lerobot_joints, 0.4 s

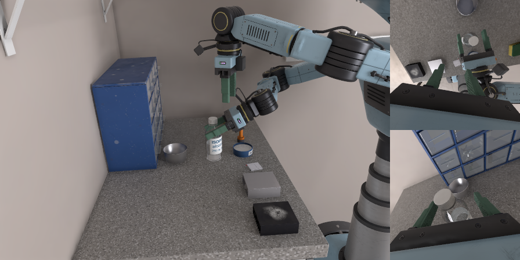R joints 69 25 -80 99 9 -74 -92, 610 -71 102, 90 2 -44, -5 -99 -14, 88. L joints 106 -4 -87 38 -81 104 -161, 553 5 251, 0 0 -100, -42 -91 0, 50. Torso joints 264. Camera 674 829 523, -2 -91 -42, -100 4 -5
{"right_j1.pos": 68.6, "right_j2.pos": 25.2, "right_j3.pos": -80.4, "right_j4.pos": 99.4, "right_j5.pos": 9.0, "right_j6.pos": -74.3, "right_j7.pos": -92.4, "right_grip.pos": 80, "left_j1.pos": 106.3, "left_j2.pos": -4.3, "left_j3.pos": -87.0, "left_j4.pos": 38.4, "left_j5.pos": -81.1, "left_j6.pos": 103.7, "left_j7.pos": -160.9, "left_grip.pos": 45, "t1.pos": 264.5}

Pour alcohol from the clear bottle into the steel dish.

{"right_j1.pos": 66.5, "right_j2.pos": 21.8, "right_j3.pos": -86.2, "right_j4.pos": 94.9, "right_j5.pos": -1.3, "right_j6.pos": -76.8, "right_j7.pos": -91.8, "right_grip.pos": 74, "left_j1.pos": 106.3, "left_j2.pos": -4.3, "left_j3.pos": -87.0, "left_j4.pos": 38.4, "left_j5.pos": -81.0, "left_j6.pos": 103.7, "left_j7.pos": -160.9, "left_grip.pos": 45, "t1.pos": 264.5}
